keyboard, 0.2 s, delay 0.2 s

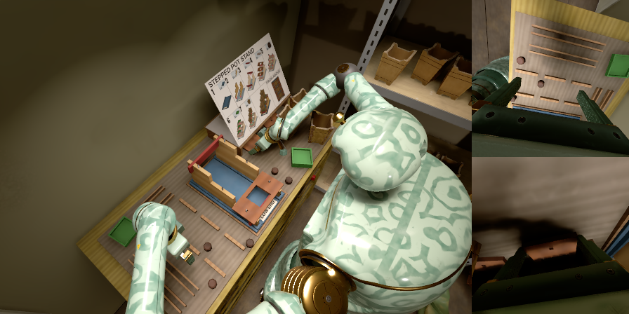R 74 907 700, -39 87 31, -61 0 -79, 99. L -196 735 199, 0 100 0, -79 0 61, 110. Base. Camera 1739, -2 82 57, 100 3 0

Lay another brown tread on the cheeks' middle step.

R> d17 s13 x10
